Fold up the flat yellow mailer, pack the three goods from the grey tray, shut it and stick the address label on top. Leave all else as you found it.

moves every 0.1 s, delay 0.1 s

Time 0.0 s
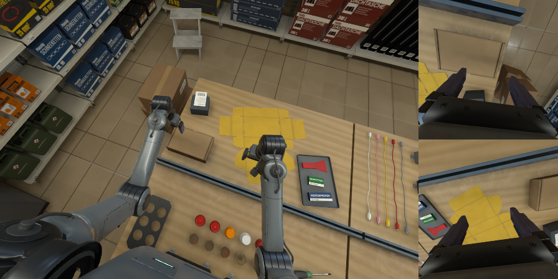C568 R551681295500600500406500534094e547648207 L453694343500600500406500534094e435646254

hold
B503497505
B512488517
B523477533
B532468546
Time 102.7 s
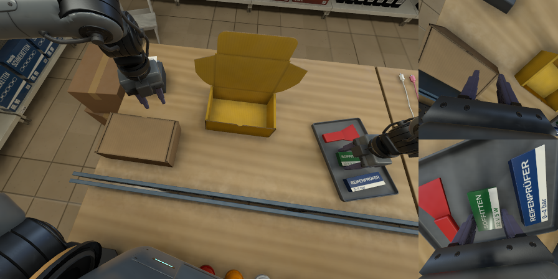C568 R626648289500600500502500400057e624550221 L457608325501600499594500534040e391525294

hold
R500500500500500500497
hold
R500500500500500500497
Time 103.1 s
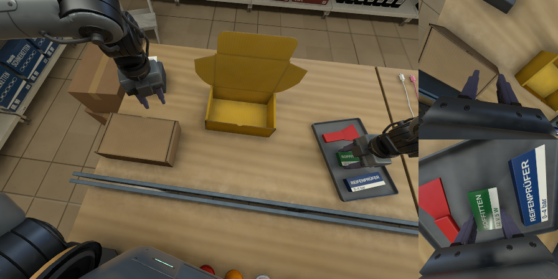C568 R626648289500600500502500400052e624550221 L457608325501600499594500534040e391525294

hold
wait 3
R500477500
R499455501500499500500
R494447503500497500500
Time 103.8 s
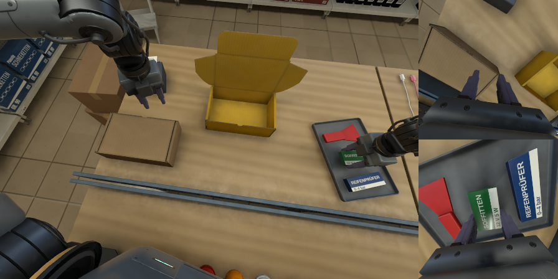C568 R626642289500600500502500400051e624549220 L457608325501600499594500534040e391525294

R486452505500495500500
R471467510500490500500
R458483515499485500500e488485516
R451494517499483500500e485488523
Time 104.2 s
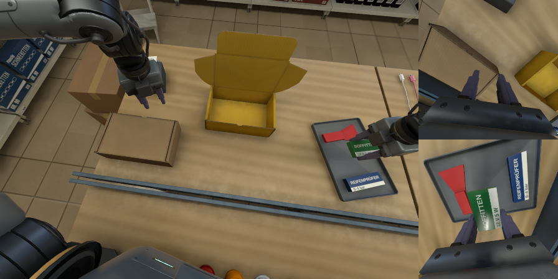C568 R617625292500600501514501401051e622541220 L457608325501600499594499534040e391525294

R449498519500482500500e484491524
R449500518500482500500
R450500517500482500500
R450500518500482500500
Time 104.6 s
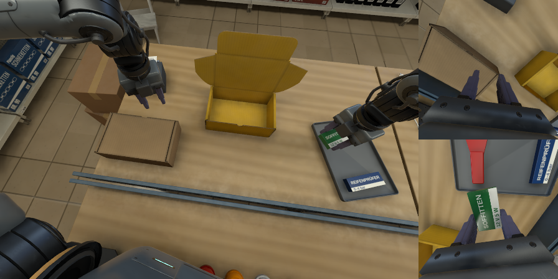C568 R595623300501600500540500408051e615536230 L457608325501600499594500534040e391525294

R450500518500482500500
R450500518500482501500e474494527
R450500518500482501500
R450499518500482500500
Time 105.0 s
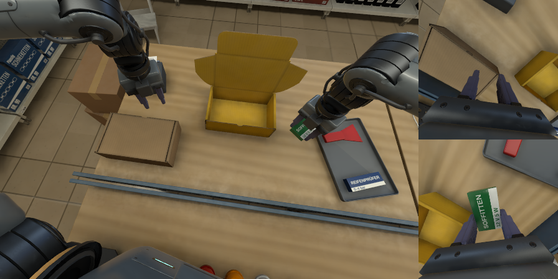C568 R573624308500600500564500423051e605534242 L457608325501600499594500534040e391525294

R450500518500482500500
R450500518500482500500
R450500518500482500500
R450500518501482500500e460497521
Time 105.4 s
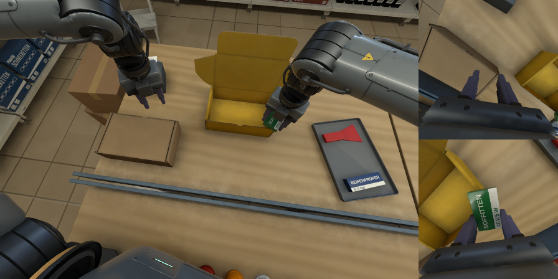C568 R551623316500600500582499443051e590534254 L457608325501600499594500534040e391525294

R450500518501482501500e458498519
R450500518500482500500e455500517
R450500518500483500500
R451502518500483500500
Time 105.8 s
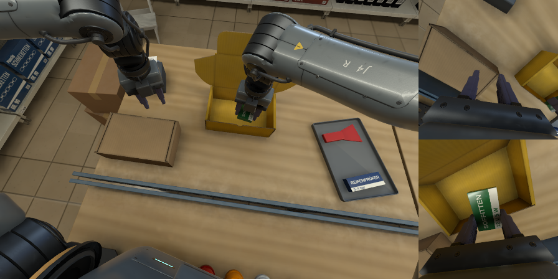C568 R529624324500600500595500468051e571533263 L457608325501600499594500534040e391525294

R457505516500484500500
R474504509501490500500
hold
R501500500
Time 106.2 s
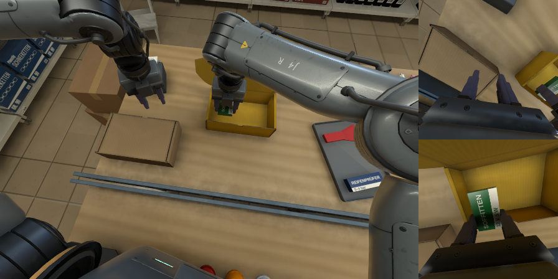C568 R514625329500600500599500486051e553536268 L457608325501600499594500534040e392525294

hold
R499503501
R500520501
R502538500
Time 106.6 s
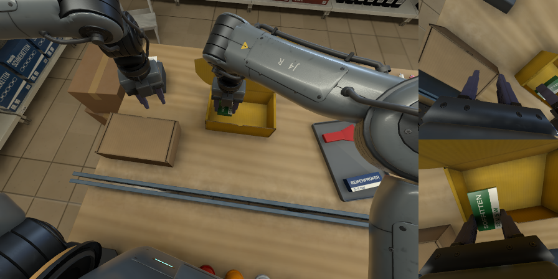C568 R514626330500600501599500486051e553536268 L457608325501600499594500534040e391525294

R502544499
R501542499
R500532500
R500521500500500500514
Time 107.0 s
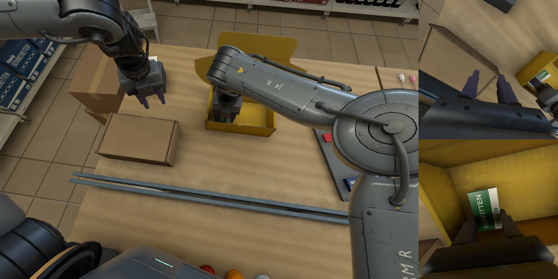C568 R514645329500600500599500486051e554547271 L457608325501600499594500534040e391525294

R500510500
hold
hold
hold
